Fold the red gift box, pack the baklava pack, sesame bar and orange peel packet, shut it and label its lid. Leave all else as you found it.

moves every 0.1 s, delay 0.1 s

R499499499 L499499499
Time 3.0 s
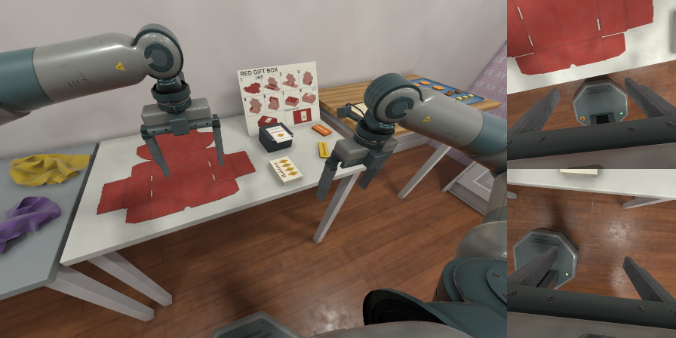C544 R560605334500600500596500529128e638564316 L459588342500600500596500529128e382532306 E483544

B499505503
B496518509
B492533516
R495496496 B489541520
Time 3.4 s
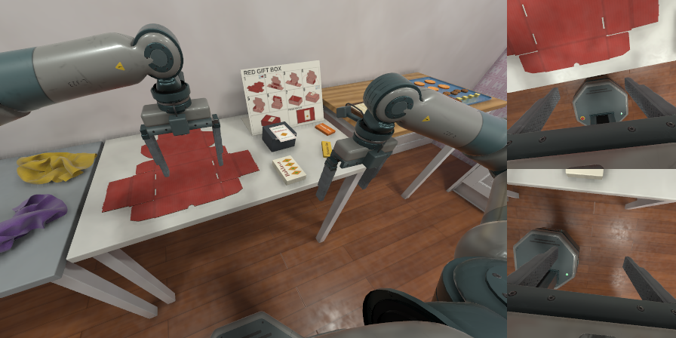C545 R559606334499600499596501529128e638564316 L458588341499600499596501529128e382532307 E483544

B490537519
L501499498 B494524512
hold
hold
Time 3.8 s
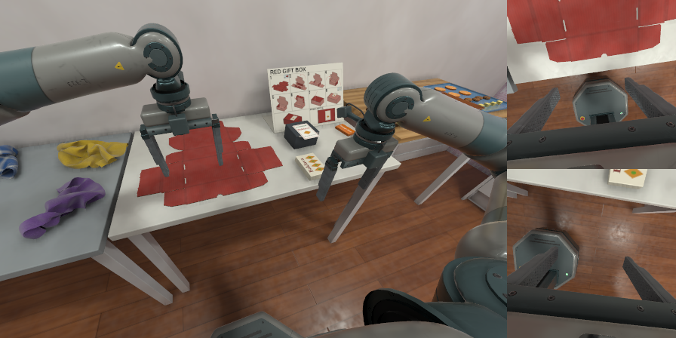C544 R561604335501600500596499529128e642565318 L460588342501600500596499529128e385532308 E483544

hold
hold
hold
hold
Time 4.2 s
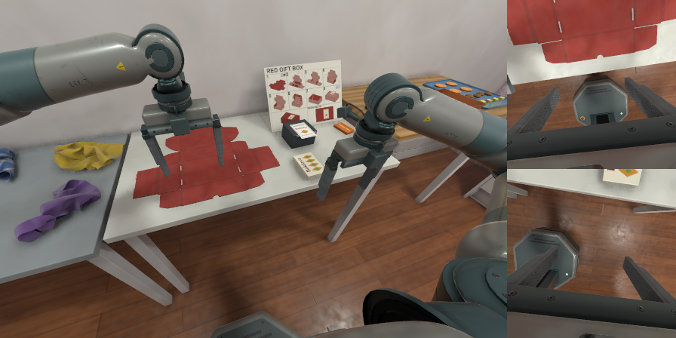C544 R560605334500600500596500529128e638564316 L459588341500600499596500529128e382532306 E483544

hold
hold
hold
hold
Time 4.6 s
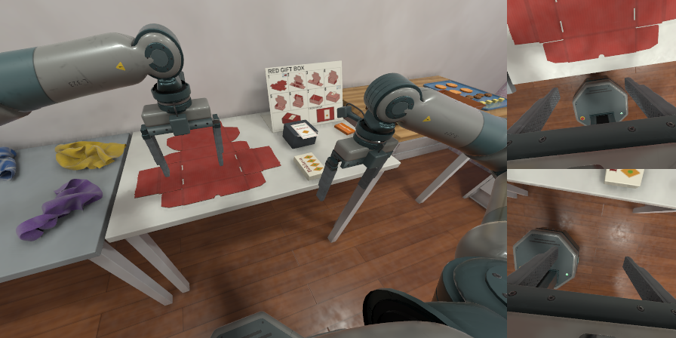C544 R560605334500600500596500529128e638564316 L459588342500600500596500529128e382532306 E483544

hold
hold
L500500499
R500500499e500498499 L500500499e501500501
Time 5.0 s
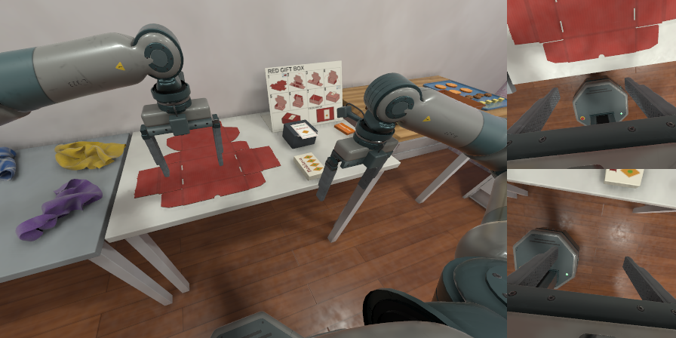C544 R560605334500600500596500529128e638564316 L459588342500600500596500529128e382532306 E483544

Re501494498 Le500498502
Re502491496 Le499496502
Re502488496 Le499494502
Re503487495 Le499494502
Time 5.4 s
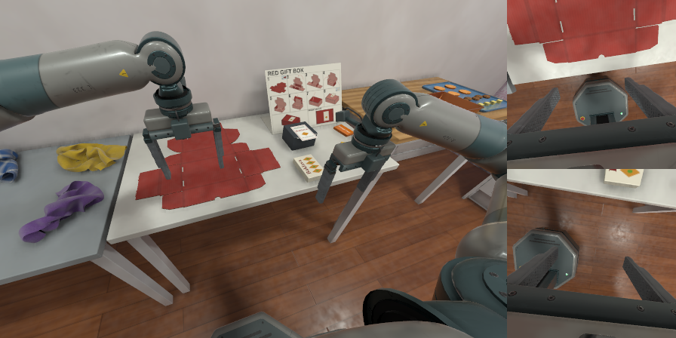C544 R560609334500600500596500529128e639566316 L459592342500600500596500529128e382535307 E483544

Re503485495 Le499493502
Re502484495 Le499492502
Re502483495 Le499492502
Re502483495 Le499491502
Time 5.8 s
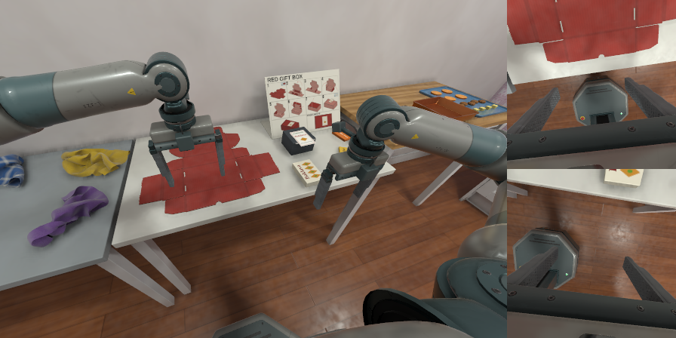C544 R560616334500600500596500529128e640568314 L459599342500600499596500529128e382539307 E483544

Re502483496 Le499491502
Re501484496 Le500492502
Re501486497 Le500493501
Re501488498 Le500494501
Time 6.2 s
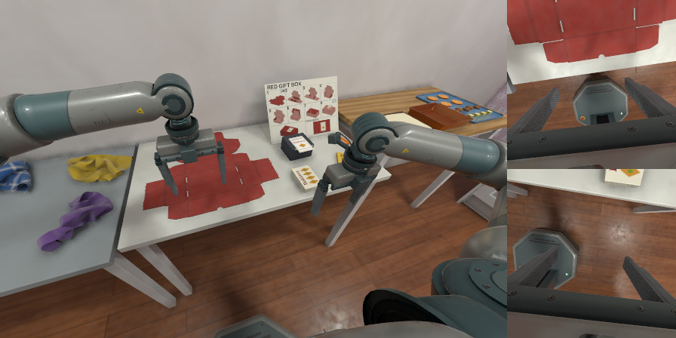C544 R560625334500600500596500529128e641571312 L459608342500600499596500529128e381544308 E483544

R499498499e500491499 Le500496501
Re499494500 L499498499
hold
hold
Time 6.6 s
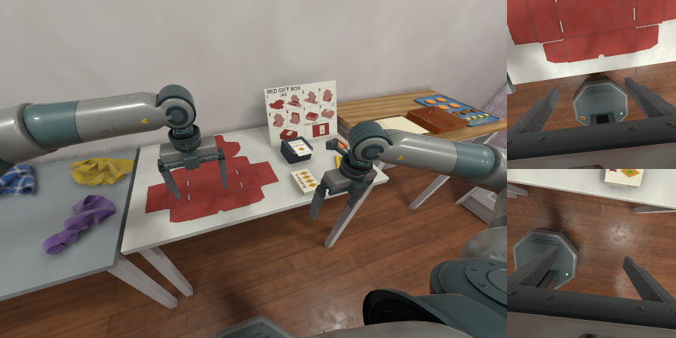C544 R560629334500600500596500529128e641571311 L459613342500600500596500529128e381547308 E483544

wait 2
E505500
E525499
E551498
E568497
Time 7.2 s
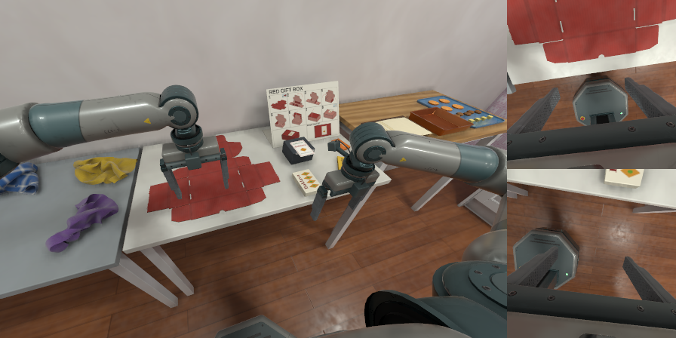C544 R563629333500600500596500526128e643571307 L462613343500600500596500527128e383547311 E484544

E564497
hold
hold
hold
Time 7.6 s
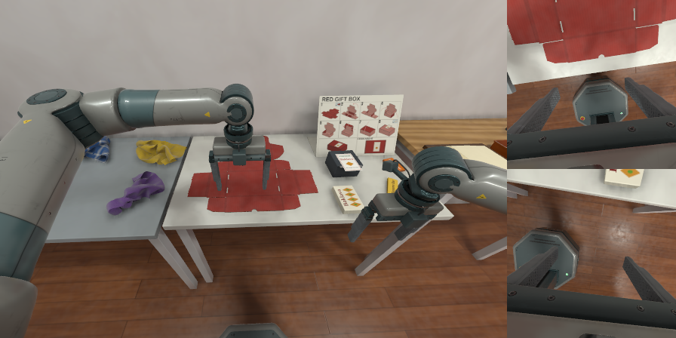C544 R586630312500600500600500501128e658571267 L491613348500600500600500501128e407547337 E499543

hold
hold
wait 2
R492502525501500500460 L487508518501488499460
R484506551502500500460 L474516537502475498460
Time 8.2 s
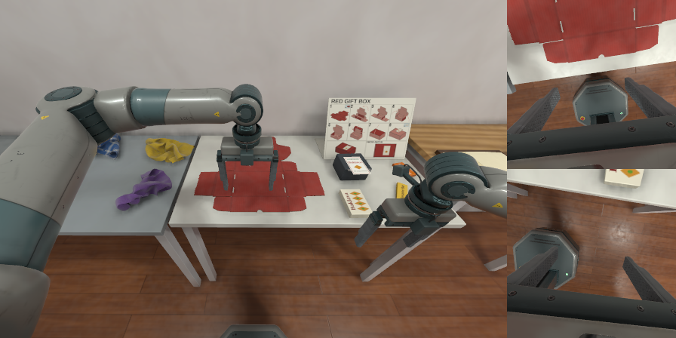C544 R588630310500600500600500499128e658571264 L494613348500600500600500499128e410547339 E500543

R477509571503500500460 L464523552502466497460
R475510575503500499460 L461525557503464497460
R476509575504500499460 L462524555503464498460
R477508574504500500460 L463523554503464498460
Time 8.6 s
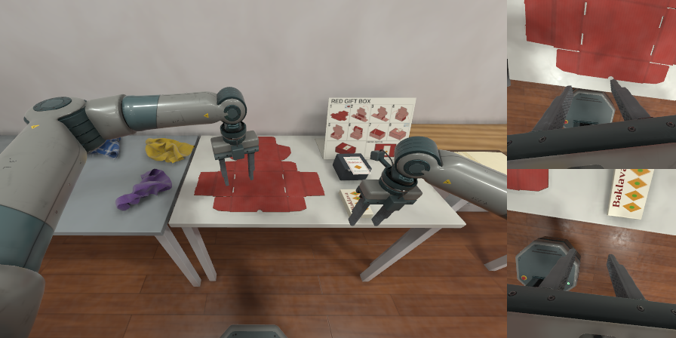C544 R583633331500600502600500499049e650581280 L484620363502600502594497533059e401552337 E500543

R477508574504500500463 L464523554504464498460
R477508575504500500500 L463524555504464498480
R476509575504500499500 L463524555504464498500
R477509575504500499500 L463524555504464497500
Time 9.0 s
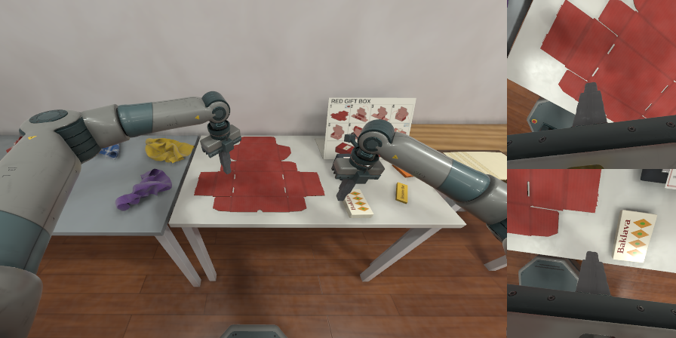C544 R575636358499600505600501499000e636587299 L472629383503600506571494571000e397558335 E500543

R477509575505500499500 L463523555504464497500
R477508575505500500500 L464523555504464498500
R477508575505500500500 L464522555504464498500
R477508575505500500500 L467521551504466498500
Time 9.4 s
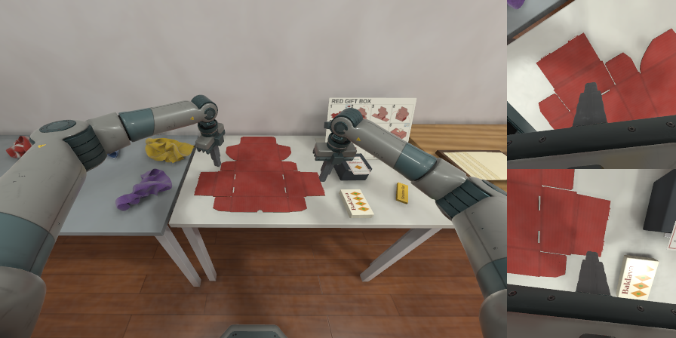C544 R567640384500600508600500499000e620587314 L459638403502599510533490594000e398563335 E500543

R478508573 L476515536503477499500
R479507569505500499500
R485504549 L498500504502497500500
R493501525
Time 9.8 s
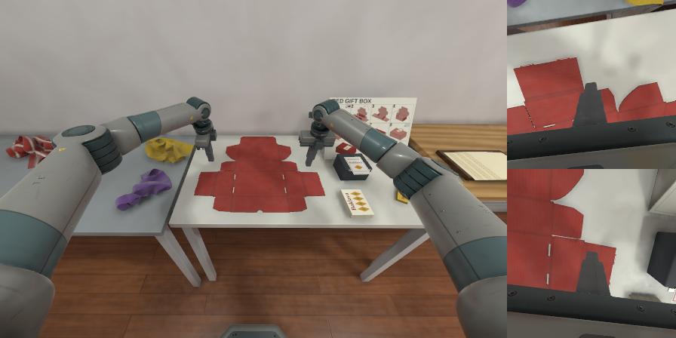C544 R559644410500599511600501499000e600584327 L450644417500599513502487599000e404567336 E500543

hold
R501499500
hold
hold
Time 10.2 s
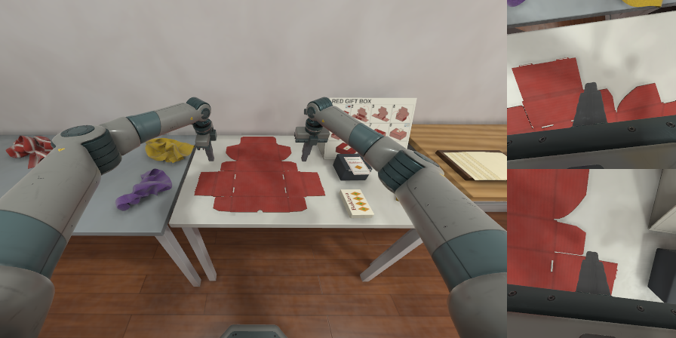C544 R558644417500599513600500499000e594582331 L450644418500599514501486599000e403567336 E500543

hold
R499498499
L500498497
hold
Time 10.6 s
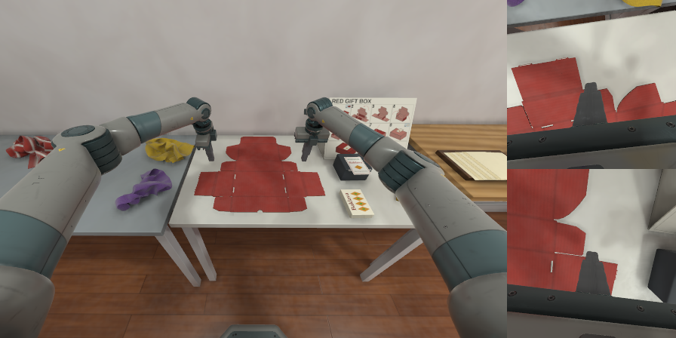C544 R558644417500599514600500499000e594582330 L450644418500599514501486599000e404567336 E500543

hold
hold
R500517499 L501517500
R500534499 L501534500
R501541499 L501541499
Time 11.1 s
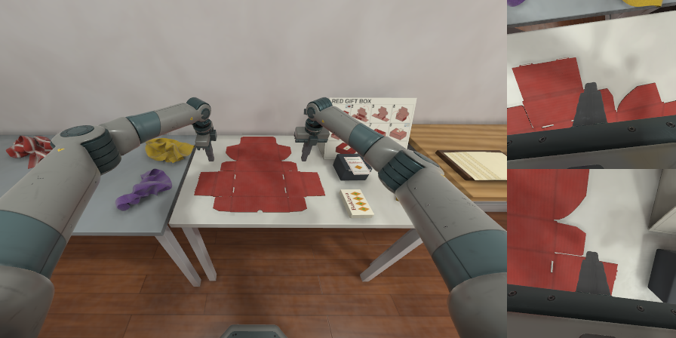C544 R557645417500599514600500499000e594583331 L450645418500599514501486599000e404568336 E500543

R501532500 L501533500
R501520499 L500521499
R500512498 L500513498
R500506498 L500506499
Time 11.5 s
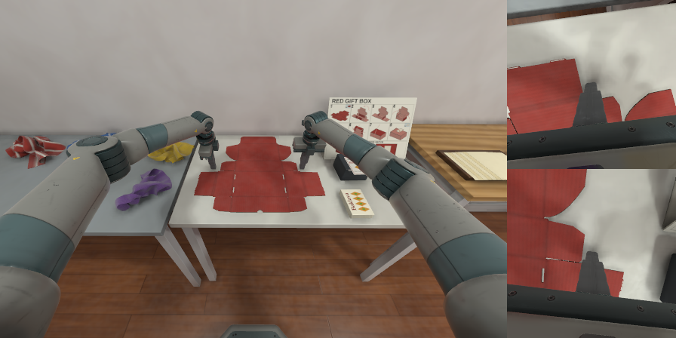C544 R558658417500599513600500499000e591588329 L450658417500599514501486599000e406575336 E500543

hold
hold
hold
R500502499
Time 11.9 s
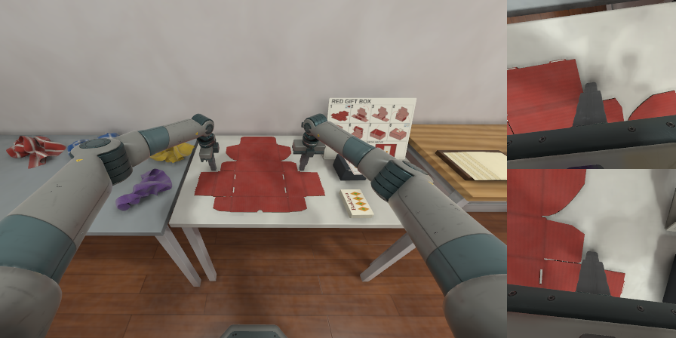C544 R558659418500599514600500499000e591589330 L450660418500599514502486599000e407576336 E500543

R500503499 L500500499
hold
hold
L500502499
L500503499
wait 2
R497502495 L500501494
R494501491e500507497 L500500488
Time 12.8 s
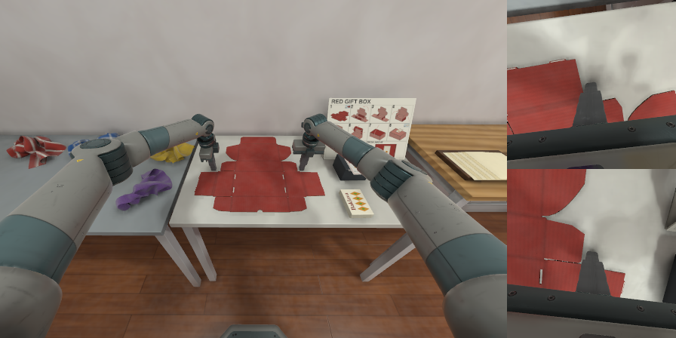C544 R558660418500599514600500499000e591589330 L450660418500599514501486599000e407576337 E500543

R491500482e507511493 L498500478
R490500472 L496500469e476497492
R491500465 L494500464
R492500463 L493500463
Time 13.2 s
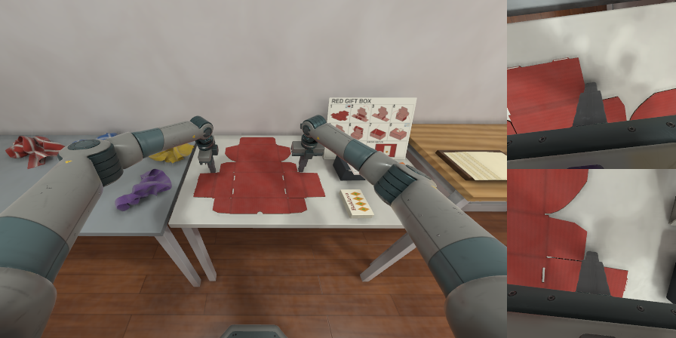C544 R556659413501599515600499499000e594592327 L450659412500599515501485599000e400575333 E500543

R494500464 L494500465
R494500465 L493500466
R494500465 L494500466
R494500464 L493500466
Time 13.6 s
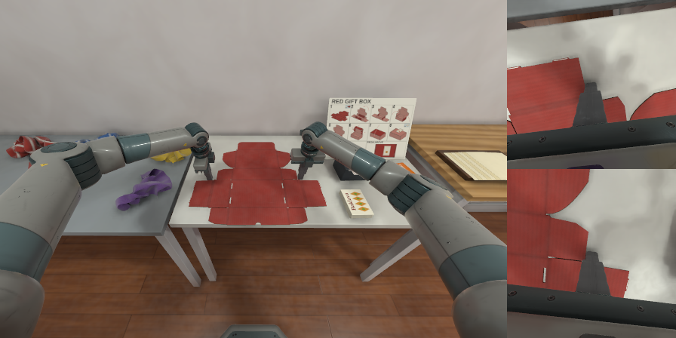C544 R553660401501599515600499499000e603595322 L447660401500599515501485599000e390574330 E500543

R493500464 L493500466
R493500465 L493500466
R493500466 L494500467
R494500468e508510490 L494500469
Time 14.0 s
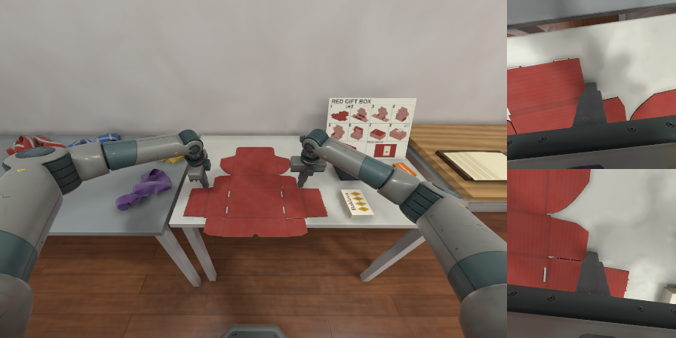C544 R551660389501599515600499499000e609598317 L445660389500599515501485599000e381574325 E500543

R496500472 L496500474
R498497479499501501500 L498496479
R500480491498505503500 L502478487
R502462503497510505540 L508458491500500500540
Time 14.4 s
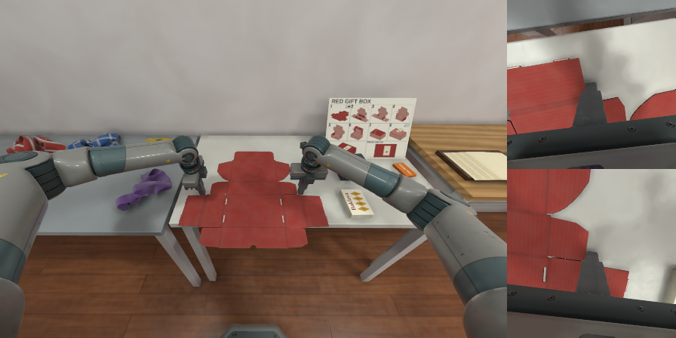C544 R549659380500599514600500498000e613600314 L443659380500599515501485599000e376574321 E500543

R505458509496519509540 L523454480502500500540
R507469509494526512540 L538465463504500500540e506485507
R508480507493531515530 L549479448506500500540
R508484507493532516500 L552487442506500500540
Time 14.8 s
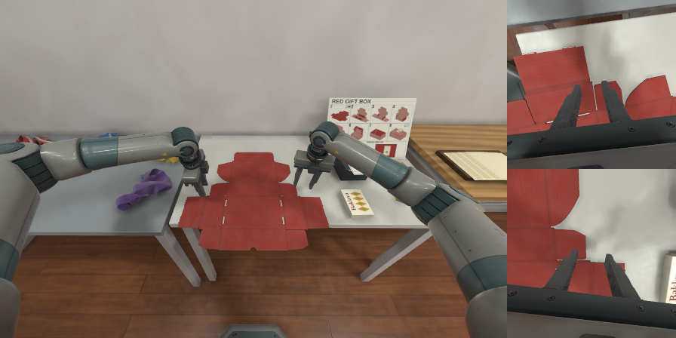C544 R550648381493599510597509479055e614596315 L450646373500599517501483599040e376568322 E500543

R508486507493532516500 L551494439506500500540
R506487507492532515500 L549501437506500500540
R505488508491532514500e501508495 L547507435506500500520
R504488509490532514500 L545512434505500500500
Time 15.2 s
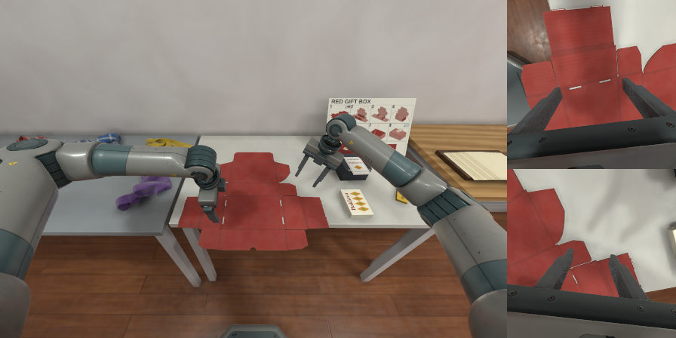C544 R553643384477597507578522441070e617597312 L468644352500597525501475597120e384570327 E500543

R502488509489532514500 L543514435505500500500e557528520
R501489510487531514500 L542517437505500499500
R500490511486530514500 L535525448505500499500
R498491511485530514500 L526535461505500500500e548534504
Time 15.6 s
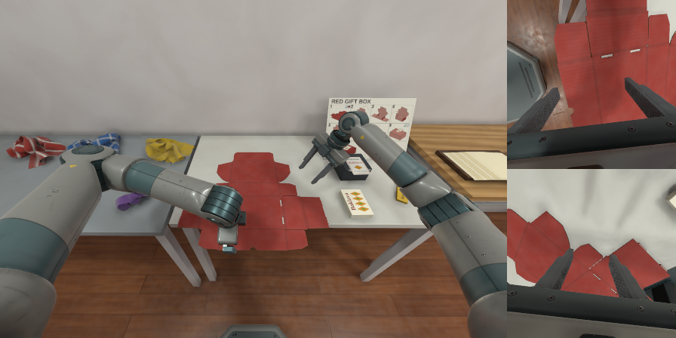C544 R554639388463593506544523413070e617599311 L483648329500595532501468595128e404580334 E500543

R496491512484529514500 L514540480505500500500e530520502
R495491512483529514500 L506538493505501500500e515514499
R495492513481528513500 L500529500e502510497
R494493513480527513500 L499519500
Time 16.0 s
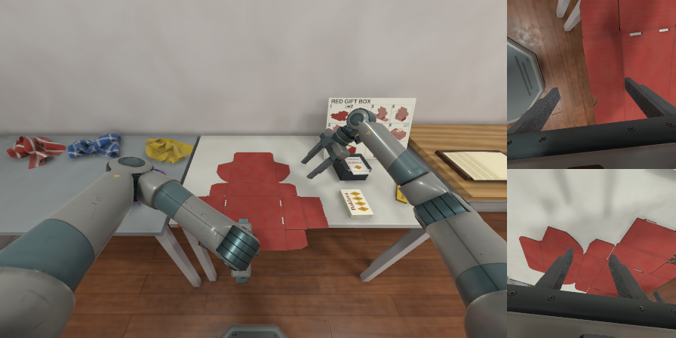C544 R553636392449586504507509401070e614600312 L490661319500592539501461592128e417590335 E500543

R493494513479526513500 L499512500
R494495513478526513500 L499510500
R494495514477525512500 L499511500
R493496514476524512500 L499511500
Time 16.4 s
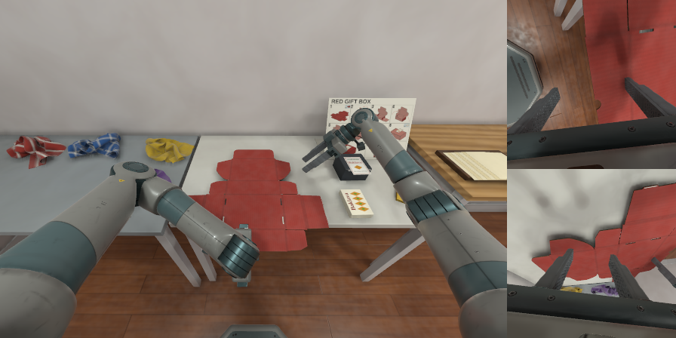C544 R552634397436577502475481405070e611601315 L490667320501592540502460592128e418593334 E500543

R492496514475523512500 L499507500
R492496513475523512500
R492497513474522512500
R492497513474521512500
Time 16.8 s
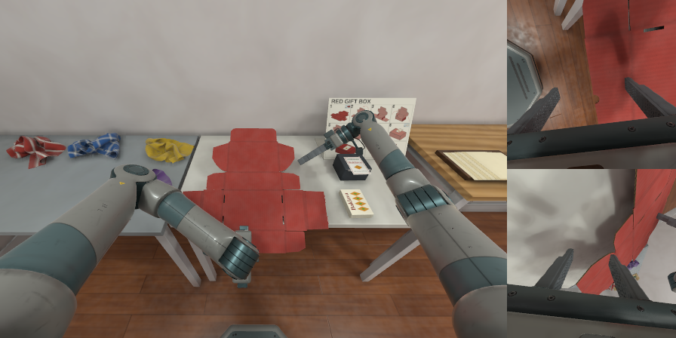C544 R549633403425566500455448427070e605600318 L490670320501592540502460592128e417594333 E500543

R492497514473521512500
R492498513475520511500
R494498509482514508500
hold
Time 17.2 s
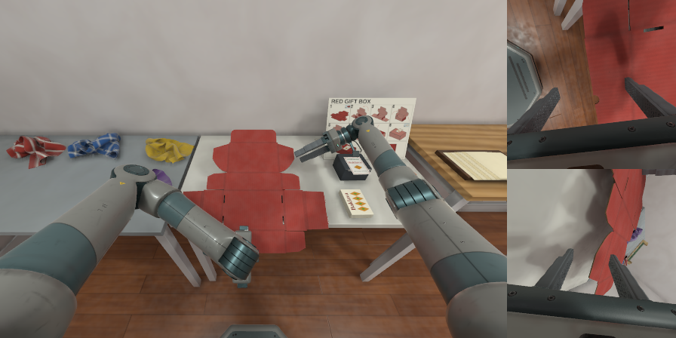C544 R547632408416554500450422461070e600598322 L490670320501592540502460592128e417594333 E500543

hold
hold
hold
hold
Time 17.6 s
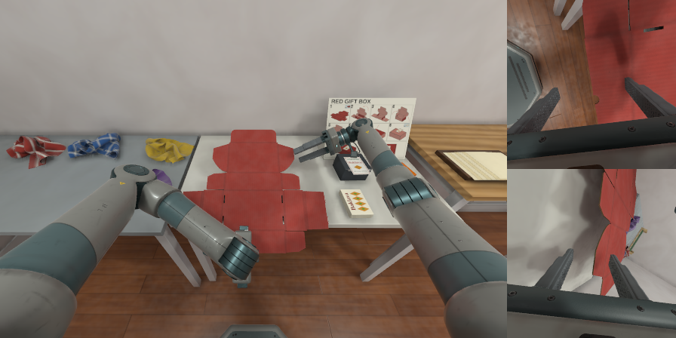C544 R546632409414550501452418471070e598598323 L490670320501592540502460592128e417594333 E500543

R499499498
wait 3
R490499498
R481499497
R473499497501500500500
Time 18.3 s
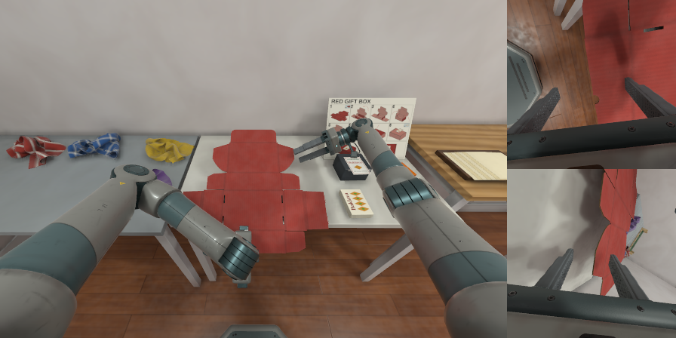C544 R546632409414551502451418470070e598599323 L490670320501592540502460592128e417594333 E500543

R472499498
R472499498
R474499498
R482499498e488505502
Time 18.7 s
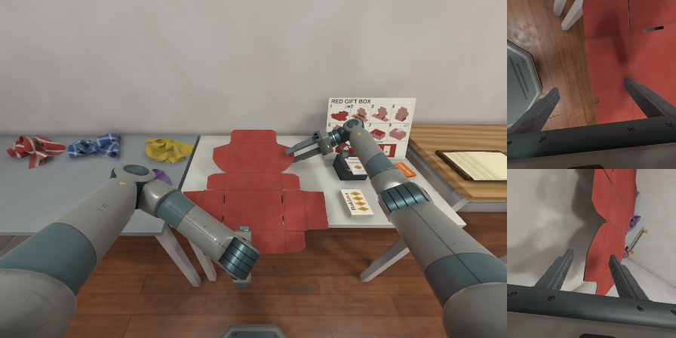C544 R536632409414551502451418470070e596602322 L490670320501592540502460592128e417594333 E500543

R491498498501500500460
R497495497500500500460
R499492495500500500460
R499489494500500500462
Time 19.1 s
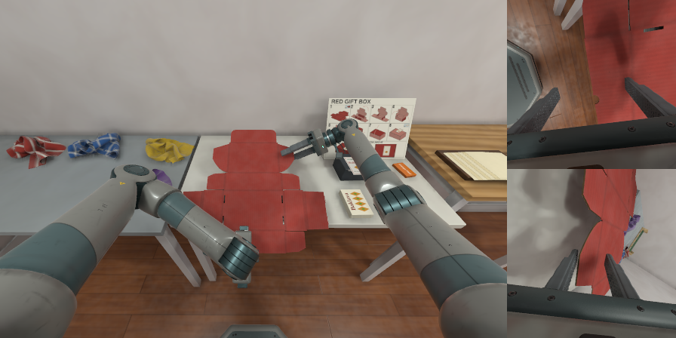C544 R532632408414551502451418469038e594604322 L491670320501592540502460592128e417594333 E500543

R499489494 L499498500
R500493496 L498489506502499500500
L498477515506499500500
L499474532511499500500
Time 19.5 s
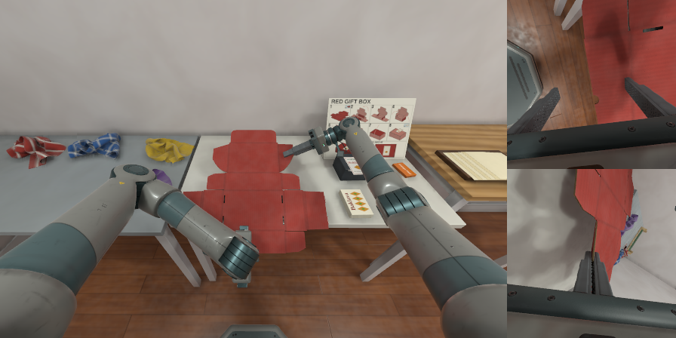C544 R532629407414550503451418470002e596605321 L490669320501591540502460591128e417594333 E500543

L500480543514500500500
L499493543514500500500
R499498498502500500500 L499505532511500500500
R499498493509498501500 L499514518
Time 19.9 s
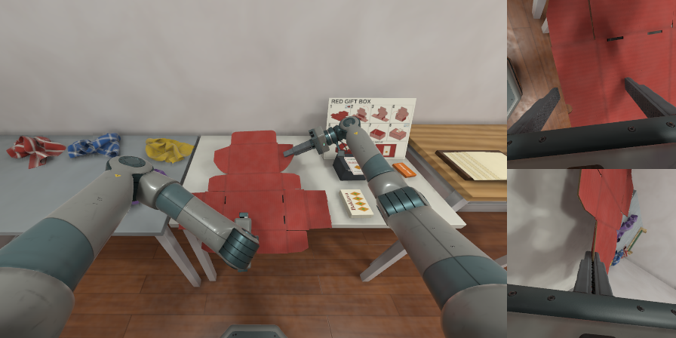C544 R532629407414550502451418470002e596604321 L490662333500585553501447585128e416588335 E500543

R499500487517496503500 L500516510504500499500e500506498
R499502481523495505500 L501517506503500499500
R498504479524493506500 L501520505
R497503479524492506500 L500518504
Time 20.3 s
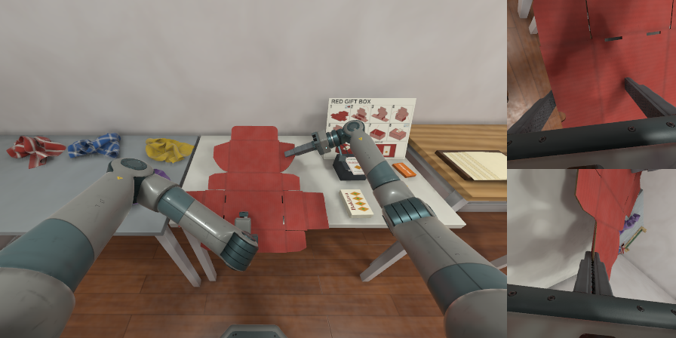C544 R533628405412547511454424454003e601611314 L490667338501581559501441581128e417590335 E500543

R496501481522493506500
R497499487515495504500
hold
hold
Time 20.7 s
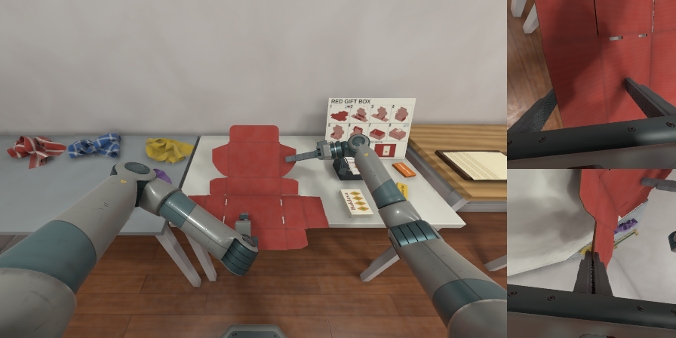C544 R533629400409538518461438432002e604620305 L490669340501578562500438578128e417593334 E500543

hold
L500507499
R498497496502498501500
R498490483514494503500
R498483468527489506500
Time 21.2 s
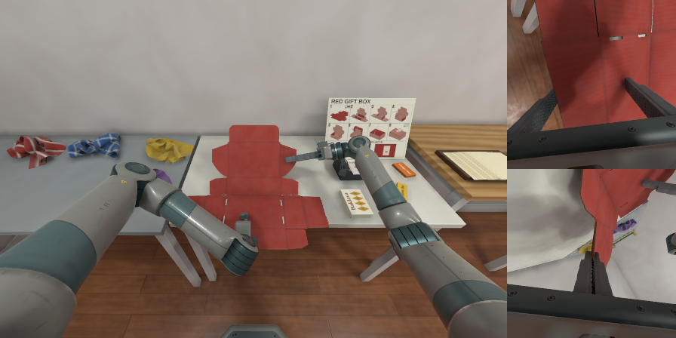C544 R533629399409537518462440430002e604621305 L490669340500578562500438578128e417593334 E500543

R499481455537484507500e503525470
R499483449540482506500
R498489448541481504500
R498495447541480502500
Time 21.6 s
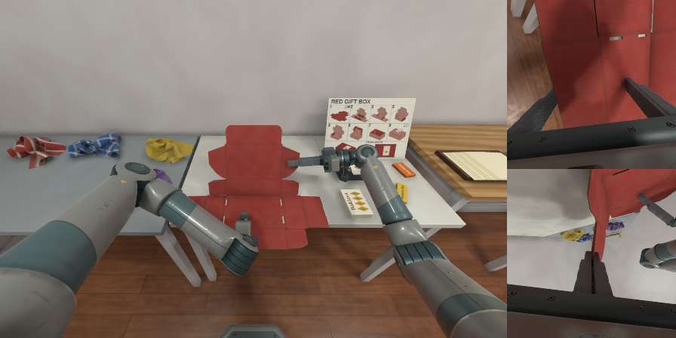C544 R532623387404523516477471407002e606629294 L490670340500578562500438578128e417593334 E500543

R498501447541480499500
R498506446540480497500
R497514446540480494500
R497521446540481492500e504512477
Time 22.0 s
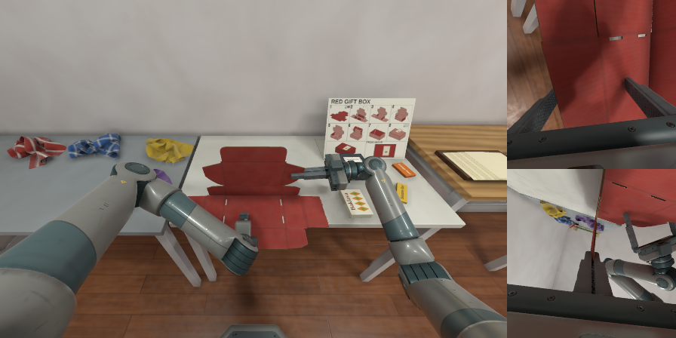C544 R532623369402518506498522402002e607635284 L490670340500578562500438578128e417593334 E500543

R496530448537483490500e504513472
R496535452532486491500
R496527467520490493500
R497516482
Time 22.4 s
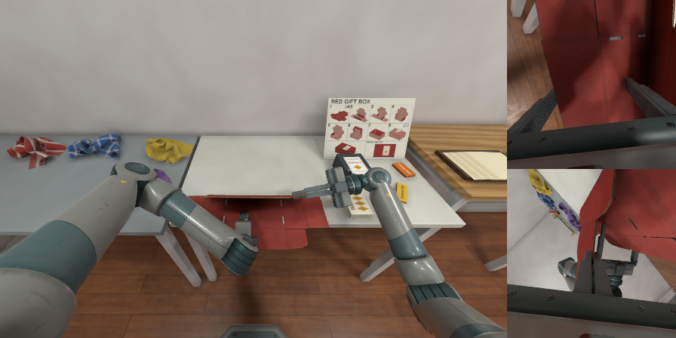C544 R532631351404528498520564426003e609640274 L490669340500578562500438578128e417593335 E500543

hold
R497502497494496499500
R498490510485500502500
R498476526475504505500
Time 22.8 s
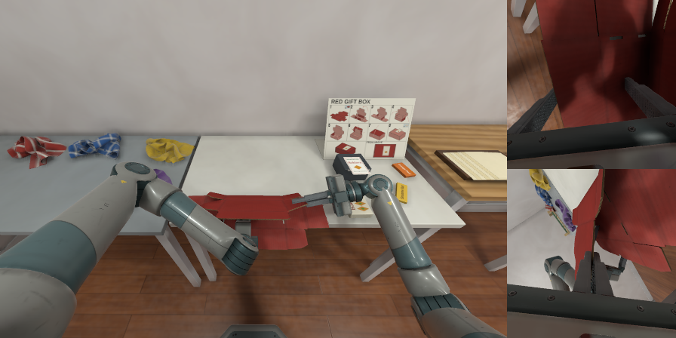C544 R532634348405531499523570433004e610641270 L490670340500578562500438578128e417593335 E500543

R498469540465509507500
R498470549461513508500
R498477552460517507500
R498485553460518505500
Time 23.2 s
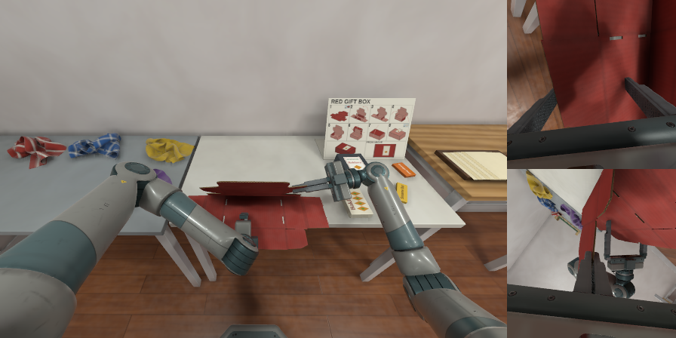C544 R532625360402522497512544411002e608637282 L490669340500578562500438578128e417593335 E500543

R498492552459519502500e492487526
R498498551459518500500
R497504550459518497500
R497507546461517496524
